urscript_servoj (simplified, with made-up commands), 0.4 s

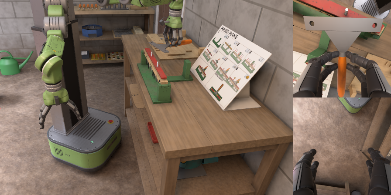R joints 55 -23 74 37 146 108 42, 308 -521 786, 0 0 -100, 67 74 0, 126, tips 18 -74 147, 18 74 147, -18 74 147, -18 -74 147. L joints -13 14 75 15 48 -132 25, 583 85 970, -1 1 -100, -80 59 1, 12, tips 18 14 144, 18 -13 145, -18 -17 145, -18 17 145. Torso joints 725. Base. Camera 916 -1105 1399, -31 79 -54, 92 39 4
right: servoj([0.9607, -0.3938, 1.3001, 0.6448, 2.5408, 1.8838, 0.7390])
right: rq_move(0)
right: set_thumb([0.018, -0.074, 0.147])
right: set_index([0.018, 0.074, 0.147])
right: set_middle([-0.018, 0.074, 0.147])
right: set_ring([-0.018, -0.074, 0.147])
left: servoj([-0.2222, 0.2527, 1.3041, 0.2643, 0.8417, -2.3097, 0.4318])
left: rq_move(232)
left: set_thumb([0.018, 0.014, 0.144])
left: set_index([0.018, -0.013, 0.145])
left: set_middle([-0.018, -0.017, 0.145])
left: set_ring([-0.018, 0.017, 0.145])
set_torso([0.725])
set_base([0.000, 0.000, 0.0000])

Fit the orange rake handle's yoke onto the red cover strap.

right: servoj([0.9618, -0.3956, 1.3014, 0.6458, 2.5414, 1.8844, 0.7376])
left: servoj([-0.3541, 0.5252, 1.0124, 0.2369, 0.7902, -2.2209, 0.2281])
left: rq_move(254)
left: set_thumb([0.018, -0.014, 0.128])
left: set_index([0.018, 0.027, 0.116])
left: set_middle([-0.018, 0.027, 0.114])
left: set_ring([-0.018, -0.028, 0.114])
set_base([0.000, 0.000, 0.0002])
